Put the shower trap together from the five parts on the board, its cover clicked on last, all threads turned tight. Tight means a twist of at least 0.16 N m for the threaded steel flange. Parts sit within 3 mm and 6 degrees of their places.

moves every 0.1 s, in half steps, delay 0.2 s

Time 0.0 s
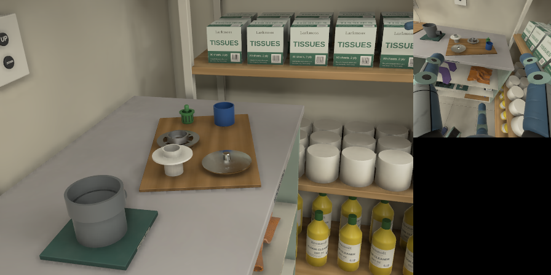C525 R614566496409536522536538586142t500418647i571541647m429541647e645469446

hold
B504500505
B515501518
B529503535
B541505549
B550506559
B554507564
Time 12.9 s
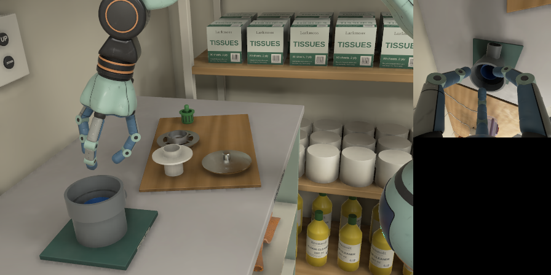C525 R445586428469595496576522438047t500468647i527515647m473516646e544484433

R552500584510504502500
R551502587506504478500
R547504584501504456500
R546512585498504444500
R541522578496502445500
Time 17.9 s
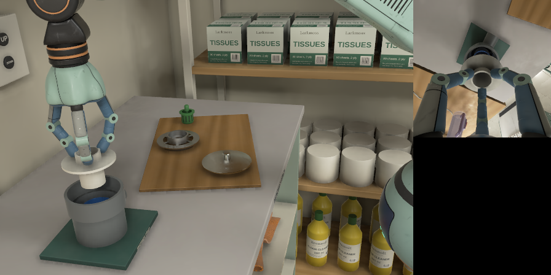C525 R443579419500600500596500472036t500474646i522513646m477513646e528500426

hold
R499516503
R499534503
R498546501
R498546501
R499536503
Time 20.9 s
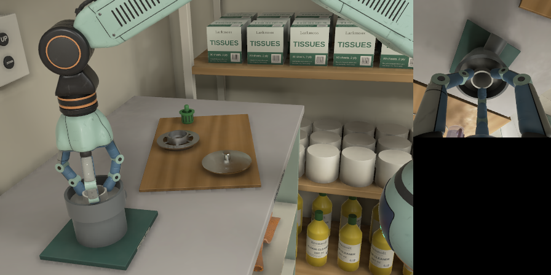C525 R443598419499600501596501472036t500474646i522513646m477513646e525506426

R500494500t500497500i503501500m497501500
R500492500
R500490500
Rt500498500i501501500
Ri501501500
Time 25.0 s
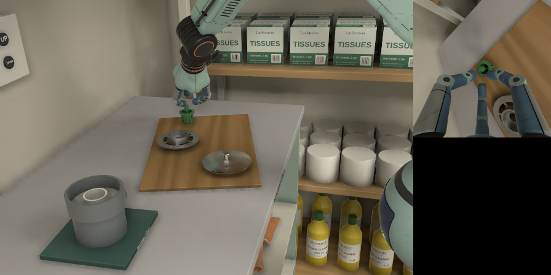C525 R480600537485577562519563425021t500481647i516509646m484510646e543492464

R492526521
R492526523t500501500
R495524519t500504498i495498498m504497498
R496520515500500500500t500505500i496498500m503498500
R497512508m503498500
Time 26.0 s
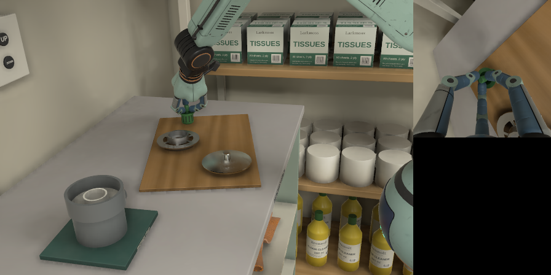C525 R478608543485577561519563425012t500486647i512507647m487507646e539500469

Rt500514493i486493491m514493491
R500500500t500514492i485492490m515492490
Rt500513493m515492491
hold
R499498498
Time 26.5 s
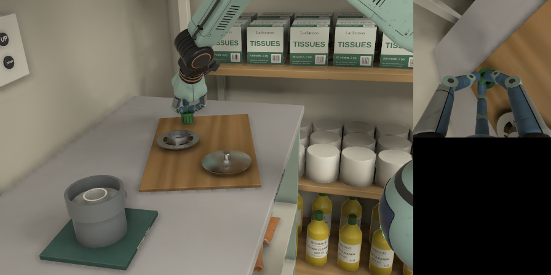C525 R478608543485577561519563425009t500488646i511506646m489506645e539500469

R498482494
R495464485501498502500
R490454456501492502500
R483454427500486500500
R479464411498482496500
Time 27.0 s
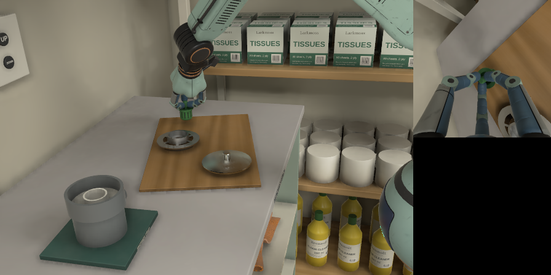C525 R477603541483577561519564425009t500488646i511506646m489506645e541497467

R476476404498480494500
R474482400496480495500
R474482396497480497500
R475484397497478497500
R476484399497478497500
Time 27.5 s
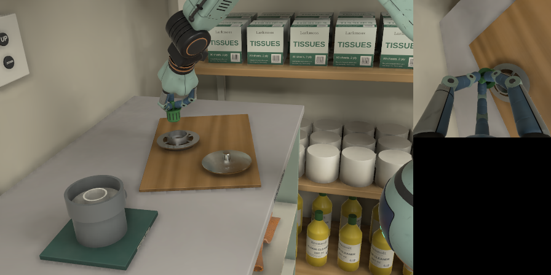C525 R470595515475579557534562429009t500488646i511506646m489506645e544488455

R473484398497478497500
R474486396498478496500
R474484396499478498500
R475484397497478499500
R476484399497478499500
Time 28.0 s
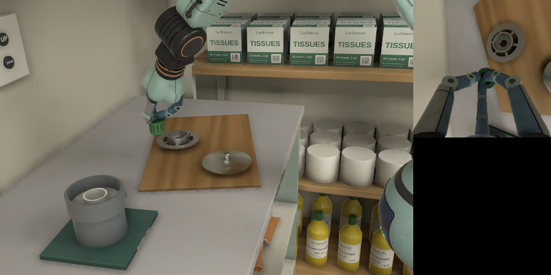C525 R462590486466580550549560437009t500488646i511506646m489506645e547483444

R474484400497478499500
R473484398498476501500
R473484398496478502500
R476484399496478502500
R475484397499478503500
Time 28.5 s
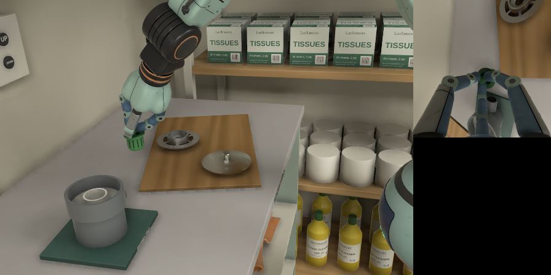C525 R454586458457581541562559448009t500488646i511506646m489506645e549480434

R475484397499478503500
R475486402496480502500
R476488410497482503500
R479492422499484503500
R484500444498488501500
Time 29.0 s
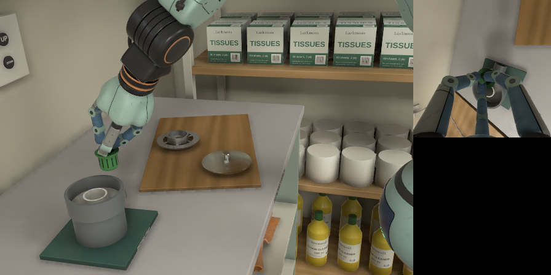C525 R447581430449580530570559460009t500488646i511506646m489506645e549481426

R493508468
R496510486499498498500
R498508494
R499504498500498500500
hold
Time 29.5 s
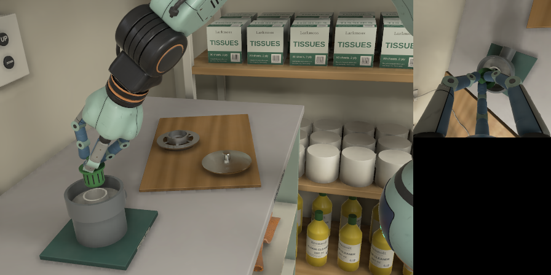C525 R444582419447581526573559465009t500488646i511506646m489506645e546483421

hold
R497514499
R497526497
R497530499503500501500
R500528500
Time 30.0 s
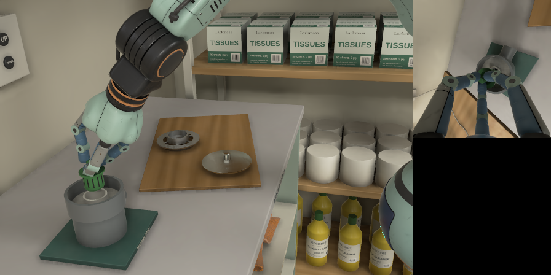C525 R443585419447581526573559465009t500488646i511506646m489506645e546483421

R500528500
R500528500
R500526500
R500524500t500509496i489493493m511493494
Rt500503499i496498498m504498498
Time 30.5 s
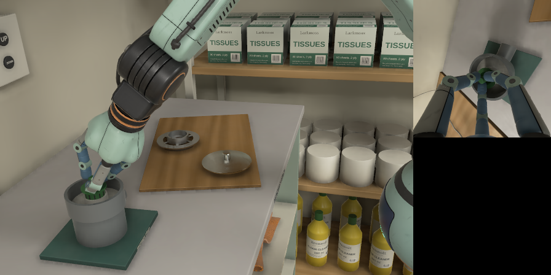C525 R443592419446580527572560466009t500488646i511506646m489506645e542487420

Rt500499500i501501500m499501500
R500496500t500497500i502502500m497502500
hold
R500498500
Rt500499500i501500500m500499500
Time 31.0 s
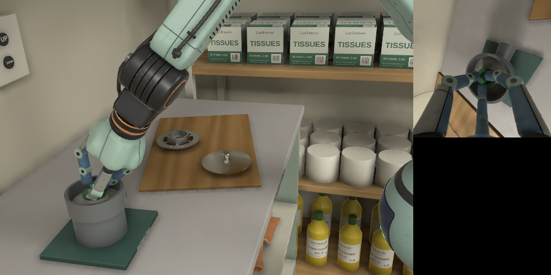C525 R443594419446580527572560466014t500485646i513507646m487508646e540488419

Rt500499500i502500500m500500501
Rt500498500i502501501m499500501
R500496500
R501482502499500503500
R504464509498502505500t500494500i505503500m495503500
R511450530498504505500t500482500i515509500m484509500
R518444556500508504500t500477500i521512500m479512500
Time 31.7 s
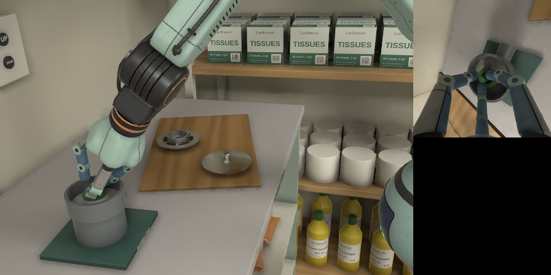C525 R443593419446580526572560466018t500483646i515509647m485508647e542487420

R525458577502512504500t500482500m483510500
R528476590504514498500
R528490595504516494500
R529496597505518491500
R531500598503520488500
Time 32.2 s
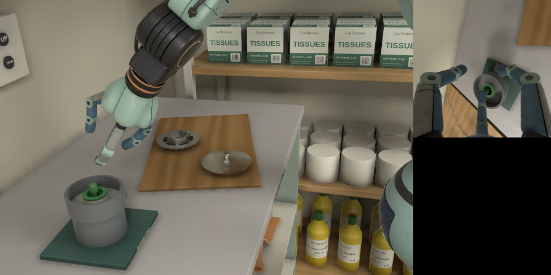C525 R449581435446578531567563460065t500459647i535520647m465520647e551479427

R529500597502520484500
R526498595500522480500
R528500595498522479500
R529500597491522480500
R527498597487522480500
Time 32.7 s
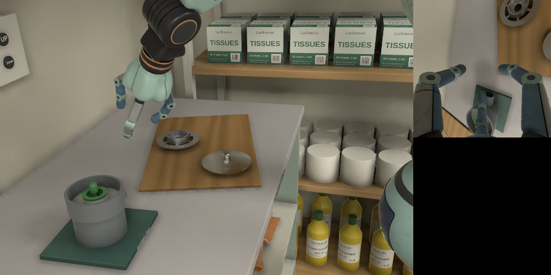C525 R458581462463583541566555449068t500458647i537521647m464521647e552478435

R528498599483520481500
R527502597478518484500
R528512599474516485500
R526526595473514488500
R523548584472510490500
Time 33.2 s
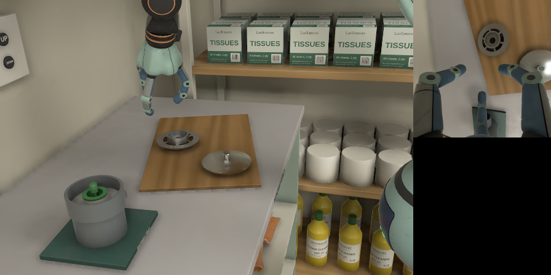C525 R467581489486594532562534429068t500458647i537521647m464521647e549481447

R517566565470506491500
R512574543473502492500
R506572524480500494500
R504554509487500495500
R501532502
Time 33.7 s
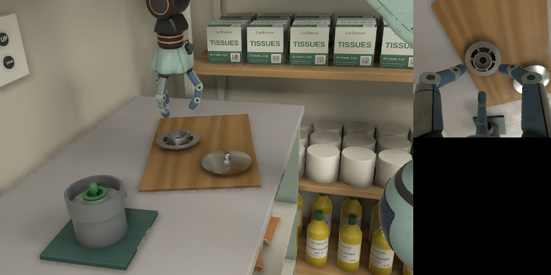C525 R473595508497600506558507419068t500458647i537521647m464521647e542494464

R500516500497500499500
R500510500
R500506500
hold
hold
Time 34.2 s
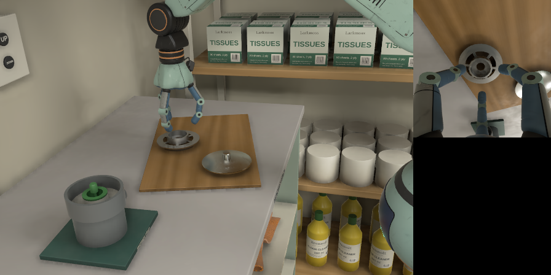C525 R474604509500600499558499419068t500458647i537521647m464521647e538500468

hold
R499512503
R499524503
R499530503
R501530502502500499500t500501500i499499500m501500500
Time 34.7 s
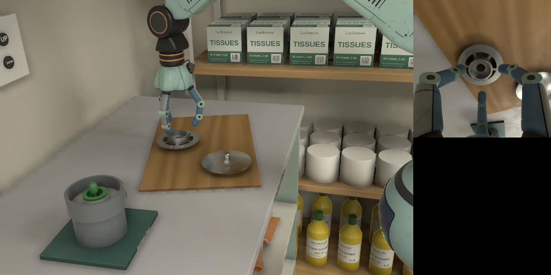C525 R474606509500600499558499419068t500458647i537521647m464521647e538501468

R500526500t500507499i491495498m509495498
R500522500t500505500i496498500m504498500
R500514500t500505500i496498500m504498500
R500506500t500501501i497498501m503498501
Rt500499500i496498500
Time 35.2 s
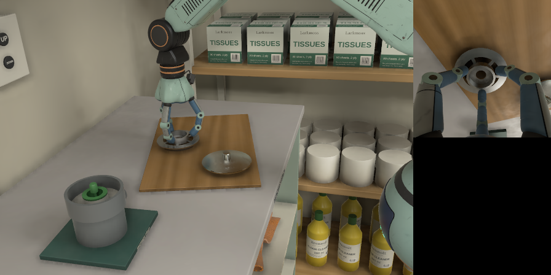C525 R474613509501600500559500419057t500463646i532518646m469518646e536504470

Ri496498500m504498500
Ri495497500m500500499
R500498500t500507499i493496498m508496498
Rt500520494i478487490m523487490
Rt500531488i466480479m536480480
R500496500t500533485i463479475m538478475
R500480500t500532486
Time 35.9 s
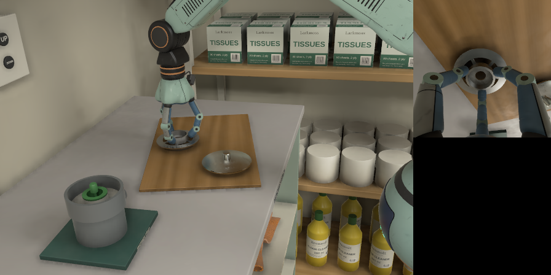C525 R474613509500600500559500419050t500464646i527515646m472516646e535504470

R498460496m536477476
R494436481500496500500t500531486i464479476
R489420464500490500500
R483430440500486500500
R474446420500484500500
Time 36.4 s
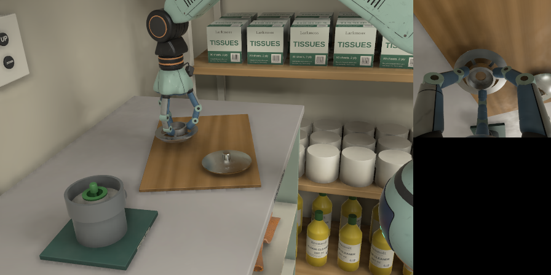C525 R473605508500600500559500420048t500465646i526515646m473516646e538500467

R469464409500480500500
R469476402498478501500
R470484400497478499500
R469484398499478498500
R467486399500478500500
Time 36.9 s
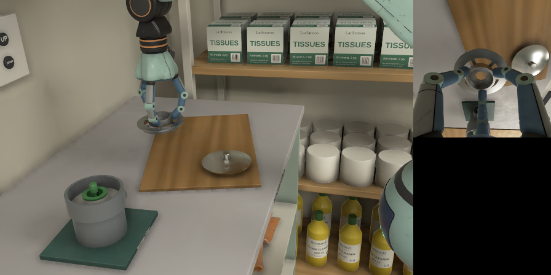C525 R466592486500600501572501431048t500466646i526515646m473517646e539493456

R468486401498478501500
R469486402498480501500
R469488402498480501500
R467488399498478501500
R468486401500478500500
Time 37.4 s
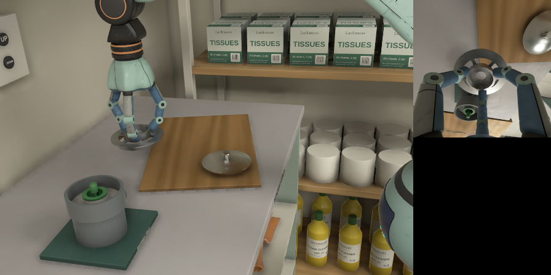C525 R457588459500600500585500447048t500466646i526515646m473517646e536493444

R469486402500480500500
R470486402498482501500i464480477m537477475
R473490412498484501500
R475494423500486500500
R483502446500490500500
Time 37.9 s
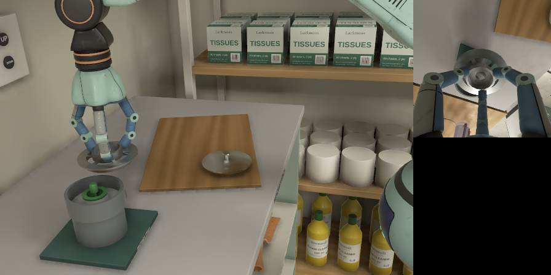C525 R447584432500600500593500464048t500466646i526515646m473517646e531497432

R490508472498494501500
R495510489
R498506496
hold
R502500499
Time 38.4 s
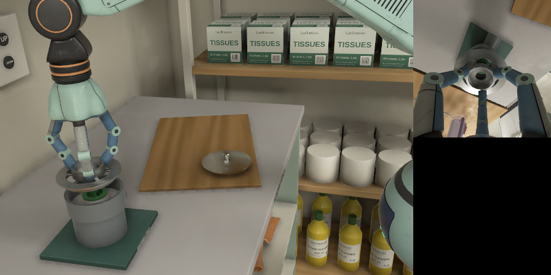C525 R443585419500600500596500472048t500466646i526516646m473517646e527502426

hold
R500500500
hold
R501504502
R503508503
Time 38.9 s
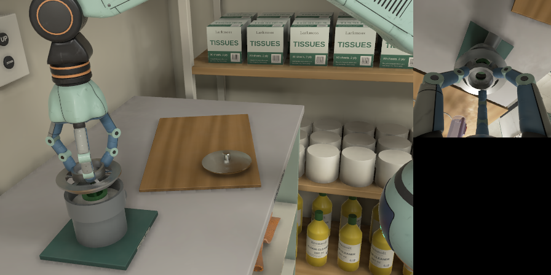C525 R443586419500600500596500472048t500466646i526516646m473517646e527502426

R503510503498500501500
R502508504
R501510502
R500510500
R500510500
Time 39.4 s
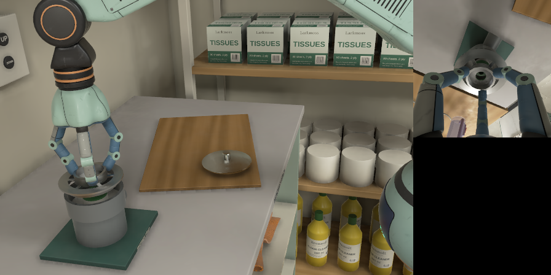C525 R443588419500600499596500472048t500466646i526516646m473517646e527502427

R500510500
R500510500
R500510500
R500510500
R500512500
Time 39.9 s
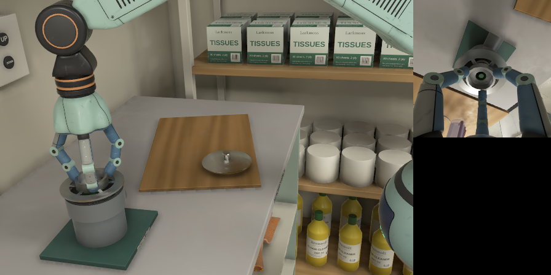C525 R443591419500600499596500472048t500466646i526516646m473517646e527503426

R500500500
hold
hold
hold
hold
